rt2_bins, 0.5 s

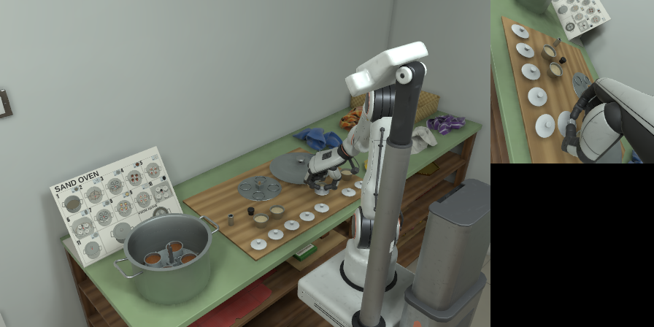R 469 -241 92, 12 -19 -98, 80 60 -2, 2, tips 24 48 155, 26 81 156, 9 63 92, -14 60 82, -30 58 74. Base. Camera -504 925 1110, 67 -54 -51, -64 -77 -2

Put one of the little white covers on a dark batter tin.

0 148 220 151 127 127 134 255 128 129 128 128 127 128 128 129 125 128 129 126 128 129 127 128 128 128
